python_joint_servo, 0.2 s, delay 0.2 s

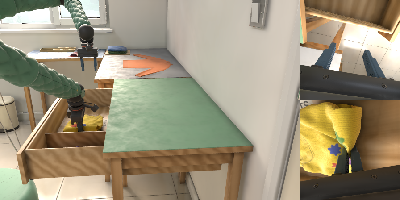R joints 83 46 -120 115 74 -45 72, 611 -144 667, 0 27 -96, 1 -96 -27, 7. L joints 106 54 -124 126 85 -67 -20, 610 244 860, 0 0 -100, -100 -1 0, 60. Torso joints 643. Base. Camera 856 -1258 1220, 7 93 -35, 100 -7 0
right.servo_j([1.456, 0.802, -2.102, 2.006, 1.289, -0.792, 1.255])
right.gripper.move(0.007)
left.servo_j([1.852, 0.943, -2.166, 2.191, 1.481, -1.178, -0.343])
left.gripper.move(0.060)
torso.move(0.643)
base.move(0.000, 0.000, 0.000)

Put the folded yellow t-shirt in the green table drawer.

right.servo_j([1.452, 0.797, -2.106, 1.999, 1.281, -0.801, 1.260])
